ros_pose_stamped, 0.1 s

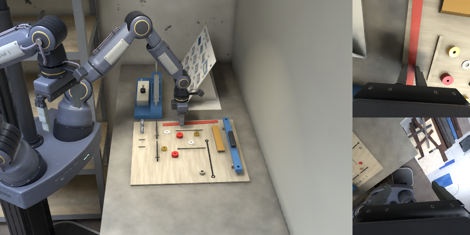R 380 -230 520, 0 0 -100, 0 -100 0, 110. L 358 524 21, 0 0 -100, 55 -84 0, 19. Base. Camera 1055 -919 1138, -37 74 -56, 89 45 0
right_pose: {position: {x: 0.3803, y: -0.2303, z: 0.5203}, orientation: {x: 1.000, y: 0.000, z: -0.001, w: 0.000}}
right_gripper: {position: 0.1100}
left_pose: {position: {x: 0.3576, y: 0.5244, z: 0.0211}, orientation: {x: 0.959, y: 0.285, z: 0.000, w: 0.000}}
left_gripper: {position: 0.0190}
base: {forward: 0.0000, left: 0.0000, turn_left: 0.000}

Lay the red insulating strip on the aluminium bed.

right_pose: {position: {x: 0.3805, y: -0.2302, z: 0.5203}, orientation: {x: 1.000, y: 0.000, z: 0.000, w: 0.000}}
left_pose: {position: {x: 0.3568, y: 0.5243, z: 0.0321}, orientation: {x: 0.959, y: 0.285, z: 0.001, w: 0.000}}
left_gripper: {position: 0.0105}
base: {forward: 0.0001, left: 0.0001, turn_left: 0.000}
